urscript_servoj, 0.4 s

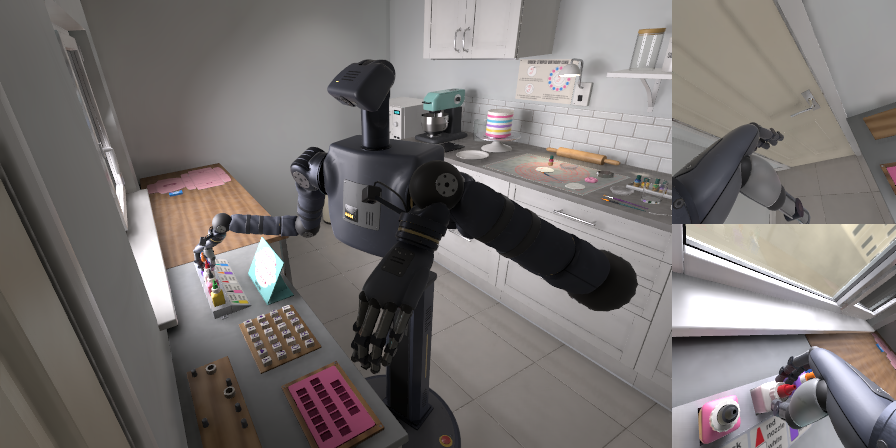R joints -22 27 51 98 18 -68 28, 260 -680 101, 1 1 -100, 40 -92 0, 22, tips 14 28 124, 24 64 125, 6 65 125, -10 41 58, -22 40 53. L joints 71 71 -37 122 76 -97 42, 465 324 474, 0 0 -100, -100 0 0, 96, tips 15 12 123, 21 -106 124, 4 -106 125, -13 -107 122, -28 -104 102. Torso joints 802. Base. Camera 809 578 860, -64 -63 -44, -67 74 -7
servoj([-0.3856, 0.4647, 0.8898, 1.7093, 0.3163, -1.1917, 0.4957]) # right
rq_move(197) # right
set_thumb([0.014, 0.028, 0.124]) # right
set_index([0.024, 0.064, 0.125]) # right
set_middle([0.006, 0.065, 0.125]) # right
set_ring([-0.010, 0.041, 0.058]) # right
set_little([-0.022, 0.040, 0.053]) # right
servoj([1.2358, 1.2341, -0.6438, 2.1304, 1.3195, -1.6956, 0.7400]) # left
rq_move(0) # left
set_thumb([0.015, 0.012, 0.123]) # left
set_index([0.021, -0.106, 0.124]) # left
set_middle([0.004, -0.106, 0.125]) # left
set_ring([-0.013, -0.107, 0.122]) # left
set_little([-0.028, -0.104, 0.102]) # left
set_torso([0.802])
set_base([0.000, 0.000, 0.0000])

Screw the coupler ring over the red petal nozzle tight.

servoj([0.0008, 0.3955, 0.8215, 1.5830, -0.3368, -1.6421, 1.1595]) # right
rq_move(237) # right
set_thumb([0.018, 0.048, 0.118]) # right
set_index([0.023, 0.053, 0.122]) # right
set_middle([0.006, 0.056, 0.122]) # right
set_ring([-0.011, 0.042, 0.056]) # right
set_little([-0.021, 0.041, 0.051]) # right
set_base([0.000, 0.000, 0.0004])
